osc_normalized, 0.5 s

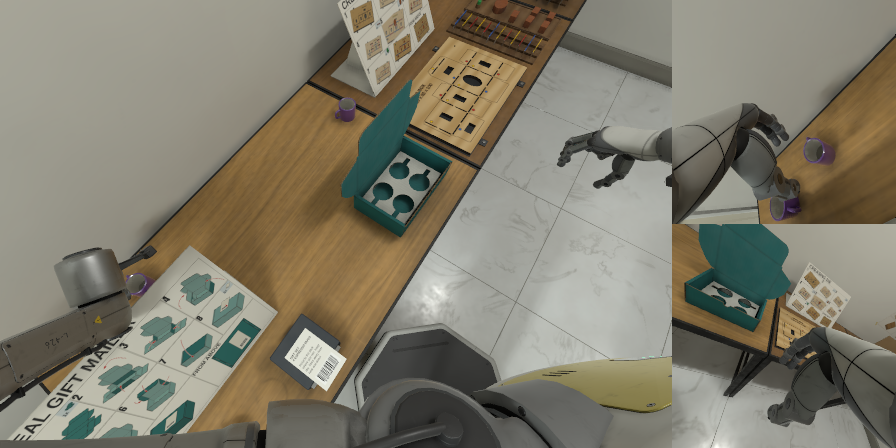R 488 -299 934, 0 0 -100, 87 49 0, 66, tips 12 10 134, 25 92 136, 6 92 136, -11 43 71. L 400 762 883, -19 19 -96, -70 -71 0, 62, tips 12 -12 134, 26 -90 135, 7 -90 135, -11 -44 71. Base. Camera 171 275 1548, 41 -2 -91, -14 -99 -4

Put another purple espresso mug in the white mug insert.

[0.000, 0.000, 0.000, 0.000, 0.000, 0.000, -0.28, 0.000, 0.000, 0.000, 0.000, 0.000, 0.000, 0.000, 0.000, 0.000, 0.000, 0.000, 0.000, -0.350, 0.308, -0.047, 0.011, 0.046, 0.579, -0.19, 0.000, 0.000, 0.000, 0.000, 0.000, 0.000, 0.000, 0.000, 0.000, 0.000, 0.000, 0.000, 0.000, 0.000, 0.000]
